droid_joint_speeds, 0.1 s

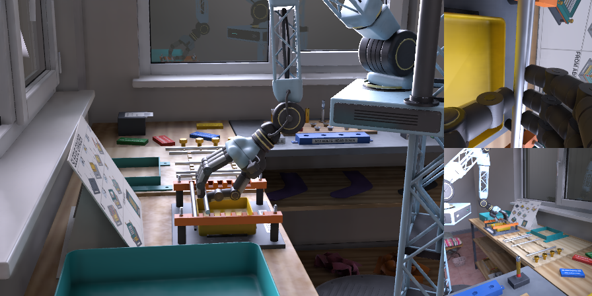R joints -55 45 14 131 -135 50 166, 409 521 99, 64 35 -68, 60 33 73, 6, tips 0 -15 175, 30 14 178, 0 14 178, -30 14 178. Torso joints 514. Base. Camera -197 1828 627, 38 -88 -28, -92 -40 0

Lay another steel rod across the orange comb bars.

[0.14, 0.13, 0.15, -0.02, -0.04, 0.15, -0.05, 1.00, 0.000, 0.000, 0.000, 0.000, 0.000, 0.000, 0.000, 0.000, 0.000, 0.000, 0.000, 0.000, 0.002, 0.000, 0.000, 0.00]
